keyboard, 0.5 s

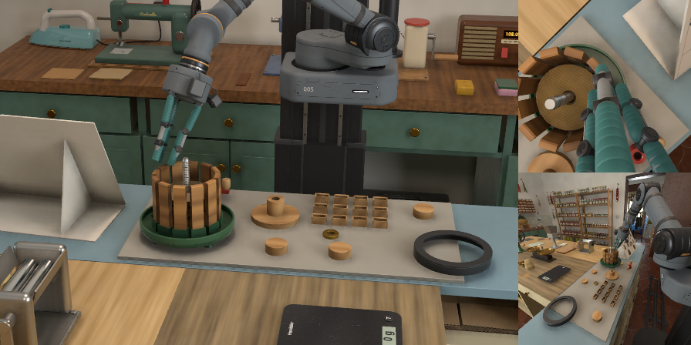R -206 721 1756, -31 86 -40, -95 -26 19, 27. Camera 894, 0 40 92, 100 -1 0

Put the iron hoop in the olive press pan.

> d97 r22 s1 i2 e1 l3
